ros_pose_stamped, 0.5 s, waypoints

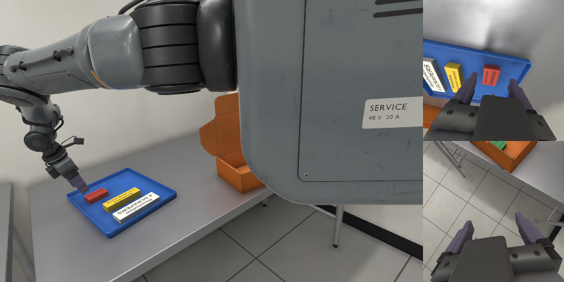R 477 -214 162, 3 49 -87, 100 -5 0, 94. L 375 743 77, 23 -16 -96, 57 82 0, 70. Base. Camera -291 156 490, 92 15 -36, 12 -99 -9
right_pose: {position: {x: 0.4771, y: -0.2145, z: 0.1620}, orientation: {x: -0.700, y: -0.667, z: -0.186, w: 0.175}}
right_gripper: {position: 0.0940}
left_pose: {position: {x: 0.3753, y: 0.7431, z: 0.0774}, orientation: {x: 0.296, y: 0.945, z: -0.042, w: 0.133}}
left_gripper: {position: 0.0699}
base: {forward: 0.0000, left: 0.0000, turn_left: 0.000}

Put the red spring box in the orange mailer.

right_pose: {position: {x: 0.4766, y: -0.2145, z: 0.1628}, orientation: {x: -0.700, y: -0.667, z: -0.186, w: 0.175}}
left_pose: {position: {x: 0.3830, y: 0.7300, z: 0.0234}, orientation: {x: 0.295, y: 0.946, z: -0.040, w: 0.132}}
left_gripper: {position: 0.0619}
base: {forward: -0.0001, left: 0.0002, turn_left: 0.000}
